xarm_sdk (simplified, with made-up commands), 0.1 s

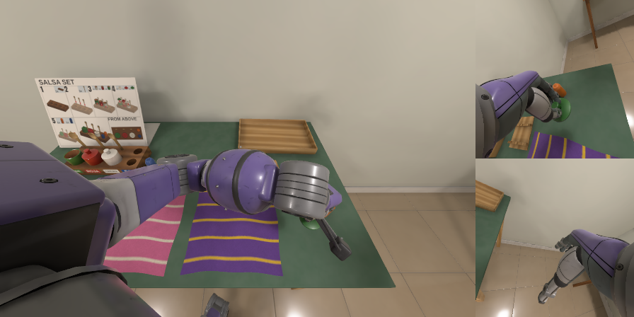R 458 -440 313, 0 0 -100, 100 0 0, 96, tips 15 -12 123, 21 106 124, 4 106 125, -13 107 122. L 367 -53 144, 0 -1 -100, -86 50 0, 7, tips 15 -36 124, 23 -59 125, 6 -57 125, -10 -43 56. Base. Head 28 48. Camera 137 37 536, 59 31 -74, 47 -88 0
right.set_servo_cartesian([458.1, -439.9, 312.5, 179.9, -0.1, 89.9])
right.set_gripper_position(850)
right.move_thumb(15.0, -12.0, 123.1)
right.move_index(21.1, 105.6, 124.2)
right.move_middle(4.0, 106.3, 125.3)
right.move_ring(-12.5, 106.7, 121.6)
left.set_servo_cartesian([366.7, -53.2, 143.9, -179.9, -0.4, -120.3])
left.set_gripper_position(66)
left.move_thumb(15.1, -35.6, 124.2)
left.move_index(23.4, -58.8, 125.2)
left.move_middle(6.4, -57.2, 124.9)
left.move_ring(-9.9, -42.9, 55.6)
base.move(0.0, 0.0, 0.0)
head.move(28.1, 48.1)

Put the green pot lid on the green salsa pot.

right.set_servo_cartesian([458.1, -439.5, 312.6, 179.9, -0.1, 89.9])
left.set_servo_cartesian([380.1, -6.4, 151.4, -179.8, -0.4, -113.6])
left.set_gripper_position(0)
left.move_thumb(16.0, -46.7, 120.6)
left.move_index(22.4, -53.8, 123.7)
left.move_middle(6.1, -52.3, 122.5)
left.move_ring(-9.9, -42.6, 55.9)
base.move(0.0, -0.1, 0.0)
